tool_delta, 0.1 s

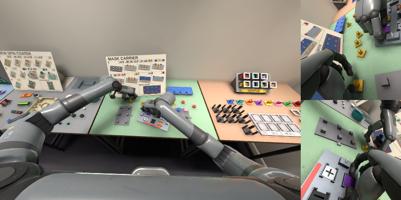R -11 605 369, -1 100 0, -85 -1 52, 15, tips 17 24 108, 26 67 110, 6 44 69, -13 41 62. L -149 588 475, -1 100 1, -93 0 -37, 8, tips 17 -29 108, 25 -64 109, 6 -44 75, -13 -40 67. Base. Camera 618, 0 78 62, 100 0 0

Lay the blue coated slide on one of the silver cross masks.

R500500499500500500501t500500500i500501500m500500505r500500504 L500500500t500499499i500500500m500500500r500500499 B500500500
